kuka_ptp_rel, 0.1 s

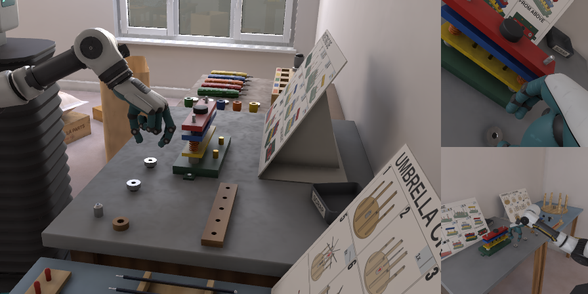R joints 23 33 98 26 -81 13, 538 -421 868, 0 0 -100, 99 -17 0, 36, tips 15 21 124, 24 72 125, 7 73 126, -10 41 65, -21 39 59. Torso joints 307. Base. Camera 675 -1300 1232, 2 92 -40, 100 -1 3

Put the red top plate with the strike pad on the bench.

PTP_REL {A1 3.05, A2 -0.50, A3 0.12, A4 -0.19, A5 -3.17, A6 -0.35}
